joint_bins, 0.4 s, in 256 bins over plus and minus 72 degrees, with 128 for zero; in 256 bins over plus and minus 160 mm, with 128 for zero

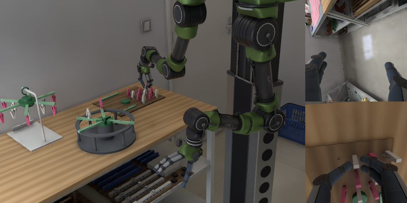R joints 93 24 73 13 -65 157, 63 -797 63, -3 10 -99, -30 95 11, 19, tips 0 -18 145, 12 17 146, -12 17 146. L joints 0 -20 130 0 -105 0, 431 220 124, 71 1 -71, -71 0 -71, 126, tips 0 75 145, 12 -74 147, -12 -74 147. Torso joints 695. Base. Camera 967 1251 955, -38 -83 -41, -90 44 -5

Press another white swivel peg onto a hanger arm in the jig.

128 128 123 129 133 127 38 128 128 128 128 128 128 128 128 128 128 128 128 128 128 128 255 128 128 128 128 128 128 128 128 128 128 128 128 128
